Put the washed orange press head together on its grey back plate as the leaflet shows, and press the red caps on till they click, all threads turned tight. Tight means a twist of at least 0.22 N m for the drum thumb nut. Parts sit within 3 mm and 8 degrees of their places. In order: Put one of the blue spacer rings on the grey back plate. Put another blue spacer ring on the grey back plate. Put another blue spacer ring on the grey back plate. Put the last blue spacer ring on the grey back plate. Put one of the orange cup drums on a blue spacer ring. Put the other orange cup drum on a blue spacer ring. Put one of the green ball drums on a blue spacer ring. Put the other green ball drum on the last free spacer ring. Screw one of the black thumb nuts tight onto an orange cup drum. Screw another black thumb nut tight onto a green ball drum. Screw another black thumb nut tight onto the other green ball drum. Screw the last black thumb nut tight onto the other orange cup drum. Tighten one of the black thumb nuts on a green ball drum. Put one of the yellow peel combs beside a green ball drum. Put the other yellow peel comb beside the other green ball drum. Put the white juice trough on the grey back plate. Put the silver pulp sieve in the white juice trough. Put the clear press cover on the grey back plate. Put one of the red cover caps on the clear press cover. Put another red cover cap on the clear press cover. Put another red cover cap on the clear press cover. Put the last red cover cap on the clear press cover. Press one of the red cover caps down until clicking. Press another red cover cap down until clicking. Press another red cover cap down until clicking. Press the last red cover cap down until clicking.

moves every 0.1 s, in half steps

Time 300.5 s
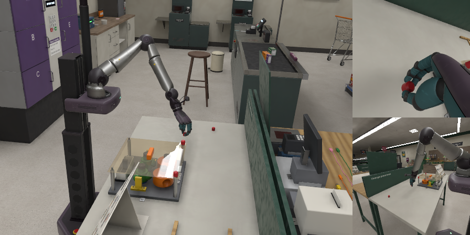C524 R518717691500600500568500426014t515532624i523561625m506561625r490542556l478542551e457600752

R385460432502466501500
R386460433502464501500
R388458434501464498500
R387458435501464498500
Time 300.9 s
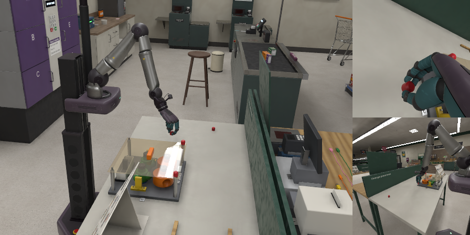C524 R499710680500600500582500442014t515532624i523561625m506561625r490542556l478542551e451580722

R385458434500466500500
R385460434502466501500
R385462432502466501500
R385462432502466501500
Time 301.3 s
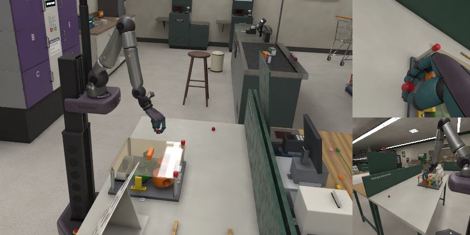C524 R480704669500600500592500460014t515532624i523561625m506561625r490542556l478542551e436569698

R387464431500466500500e384468408
R386466433500466500500t500516495r500501499e389476432
R386470433500468500500e403482452
R385474434502470501500e419488468
